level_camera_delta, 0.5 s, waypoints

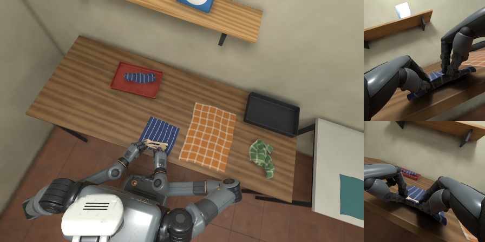R -35 1091 185, -25 83 51, 24 -45 86, 0, tips 15 38 125, 24 50 125, 6 50 125, -14 42 56. L -102 1103 213, 55 70 45, -24 65 -73, 0, tips 17 -38 125, 24 -53 126, 6 -50 126, -13 -42 57. Base. Camera 1146, 11 94 33, 99 -11 0

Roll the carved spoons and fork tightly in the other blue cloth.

R502498502497500501500t502513496i499495498m500496498r500499501 L498488500482498505500t501487496i499506498m500507497r500499499 B500500500
